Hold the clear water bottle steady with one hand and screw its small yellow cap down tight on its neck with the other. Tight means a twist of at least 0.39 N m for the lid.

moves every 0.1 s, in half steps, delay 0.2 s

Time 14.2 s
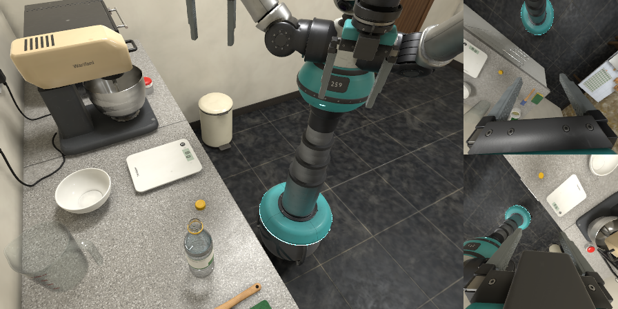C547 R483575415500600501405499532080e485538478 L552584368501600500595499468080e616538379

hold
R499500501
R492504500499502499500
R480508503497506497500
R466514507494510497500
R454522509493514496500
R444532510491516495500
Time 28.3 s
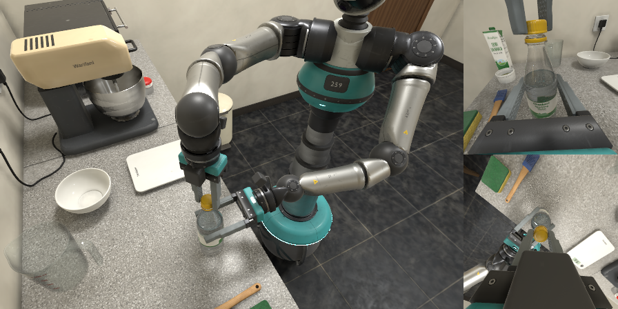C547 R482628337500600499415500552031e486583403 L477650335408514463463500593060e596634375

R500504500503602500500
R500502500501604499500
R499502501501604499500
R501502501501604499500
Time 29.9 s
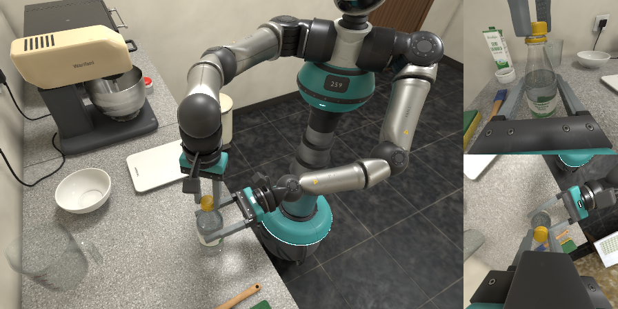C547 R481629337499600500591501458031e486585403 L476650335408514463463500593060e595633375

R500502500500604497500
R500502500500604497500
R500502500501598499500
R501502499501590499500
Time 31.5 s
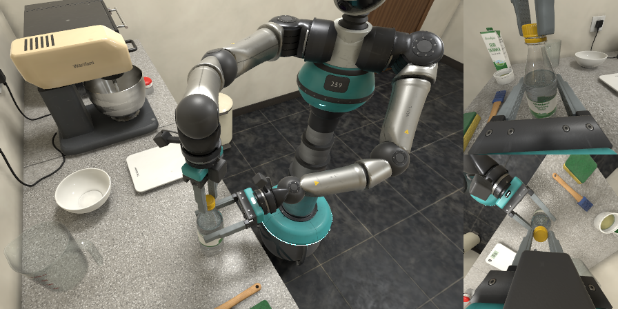C547 R482629337500600500452500412031e486586403 L476650335407514465465500594060e596633374

R499502499500506500521
hold
R500500500
hold
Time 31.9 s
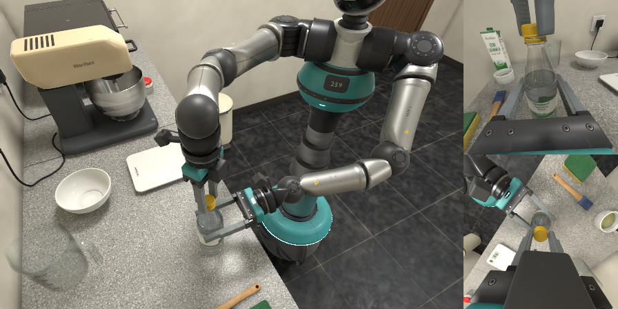C547 R481629337500600500450500414041e486586403 L476650335408514464463500593060e596633375

R500498500
R500488500
R501472501
R505450510
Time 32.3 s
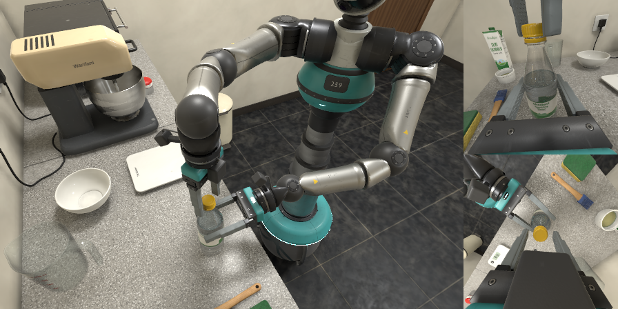C547 R481629337500600500449500414052e486585403 L476650335408514463463500593060e596633375

R508434518
R512434534e480462525 L498496496
R517444543e469462539 L495490490
R515462539e474474531 L488484475
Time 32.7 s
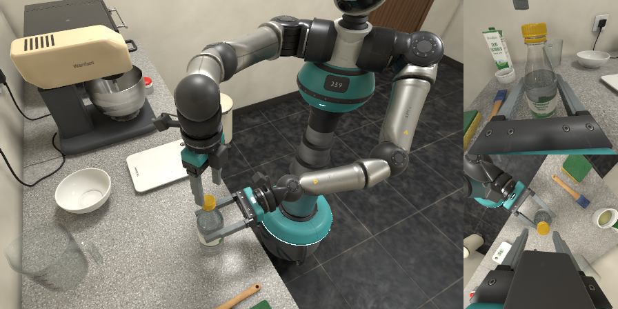C547 R483617340500600500449500414052e485579405 L477650335408514463463500593060e596633375

R512478528e482486522 L480480462
R506492514 L479490455
L482498458
L485504467
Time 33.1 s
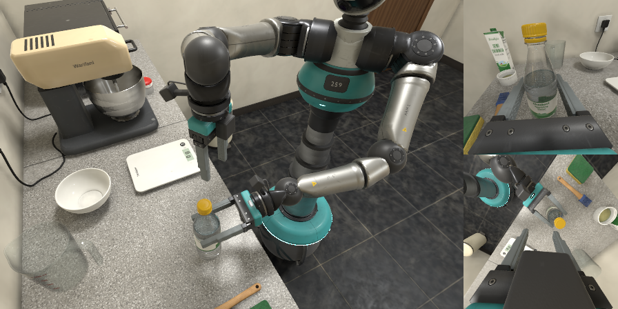C547 R486610347500600500449500414052e480575410 L474648329408514463463500593060e590628374

L489508476
L495510487
L498508496
L500504500
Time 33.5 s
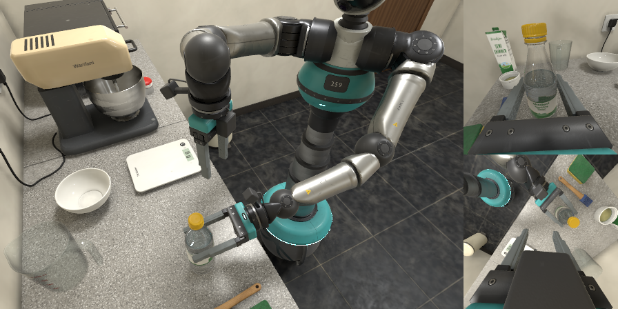C547 R486610348500600500449500414052e480575410 L471650322408514463463500593060e582626377

hold
hold
L500500500
hold
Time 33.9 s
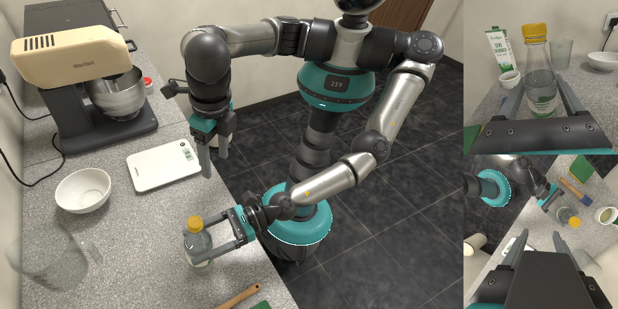C547 R486610348500600500449500414052e480575410 L470650322408514463463500593060e582626377

hold
hold
L500498500
hold
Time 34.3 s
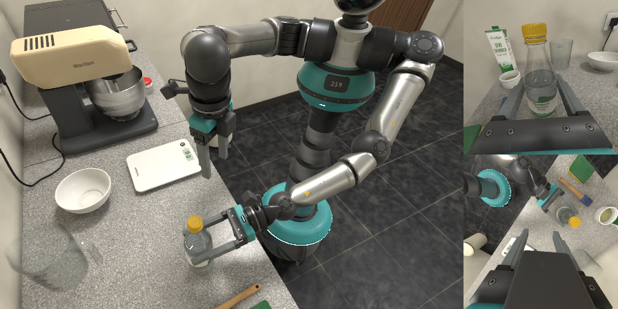C547 R486610348501600500449500414052e480575410 L470650322408514463463500593060e582626377

hold
hold
L500500500500500500520
hold
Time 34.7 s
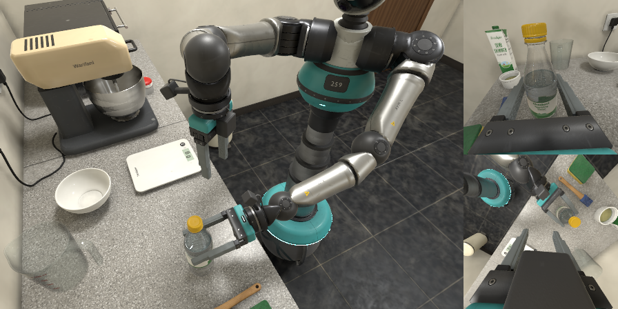C547 R486610348501600500449500414052e480575410 L470650322408514463463500593060e582626377

hold
hold
L503502500
L514500505
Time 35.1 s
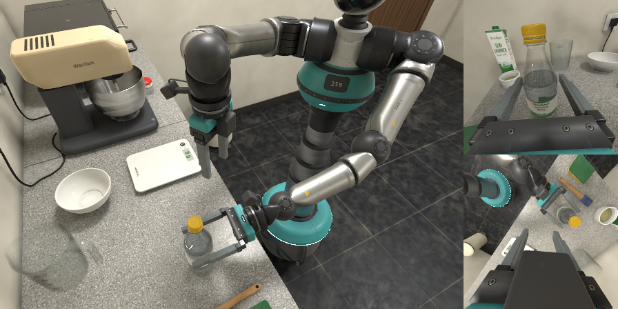C547 R486610348500600500449500414052e480575410 L470650322408514463463500593080e582626377

L531500510
L556494519
L573490527
L582488533
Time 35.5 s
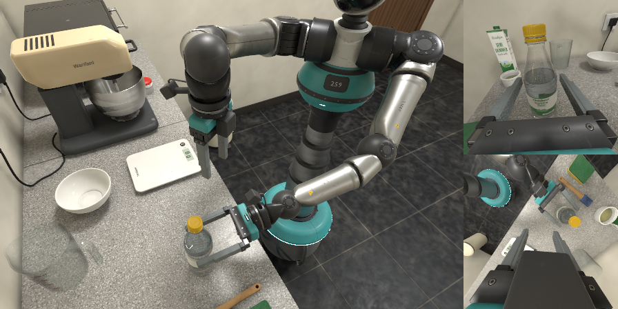C547 R486610348501600500449500414052e480575410 L475650324408514463463500593080e593629373

L579490533
L562492525
L539494517
L517496508
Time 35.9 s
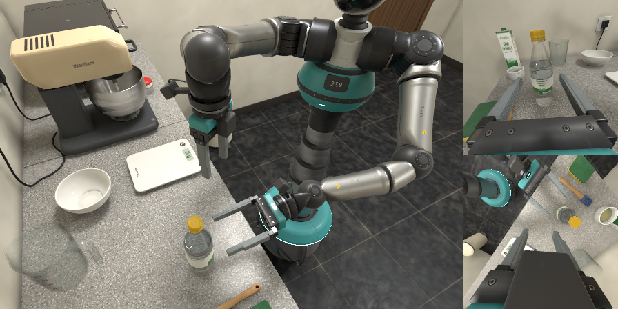C547 R486610348501600500449500414052e480575410 L492648331408514463462500593080e613631369

hold
hold
L500500500
hold
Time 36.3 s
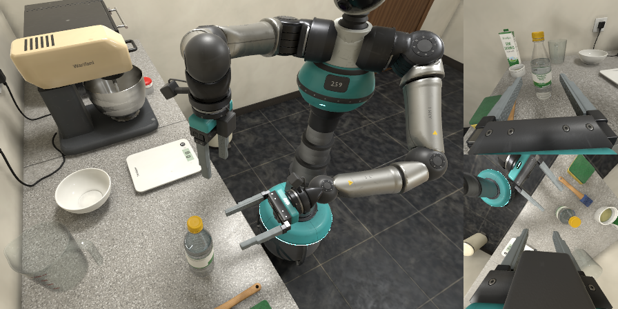C547 R486610348501600500449500414052e480575410 L496647332408514463463500593080e616631369

hold
hold
hold
hold
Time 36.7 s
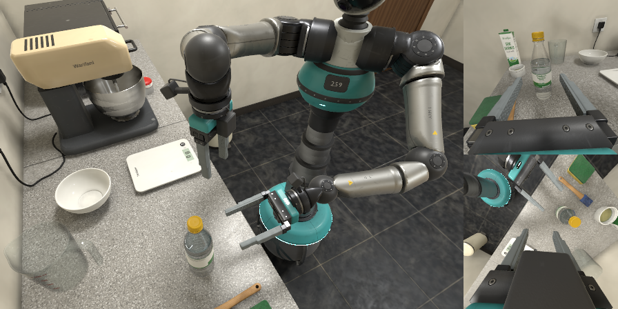C547 R486610348500600500449500414052e480575410 L496647332408514463463500593080e616631369

hold
hold
hold
hold
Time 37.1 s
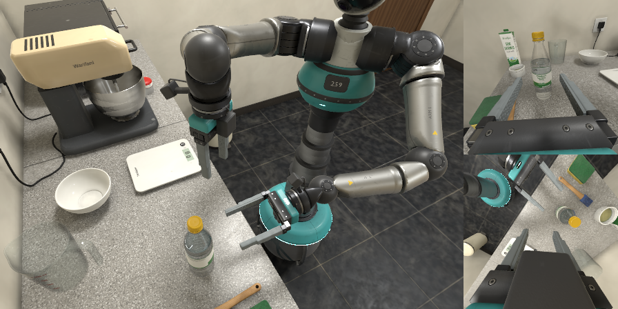C547 R486610348500600500449500414052e480575410 L496647332408514463463500593080e616631369

done
